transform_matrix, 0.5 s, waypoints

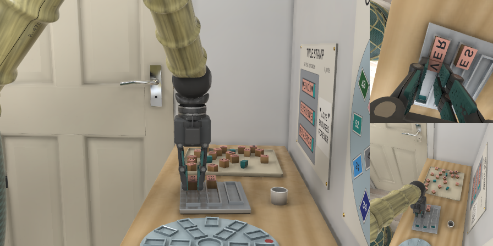R 583 -193 844, 0 -1 -100, 89 -46 0, 21. Camera 147 -1005 1150, 45 87 -18, 89 -46 -1
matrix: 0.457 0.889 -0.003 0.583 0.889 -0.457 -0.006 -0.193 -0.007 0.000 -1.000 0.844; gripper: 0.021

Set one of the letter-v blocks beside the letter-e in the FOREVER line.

matrix: 0.456 0.890 -0.002 0.583 0.890 -0.456 -0.006 -0.192 -0.006 0.001 -1.000 0.840; gripper: 0.035
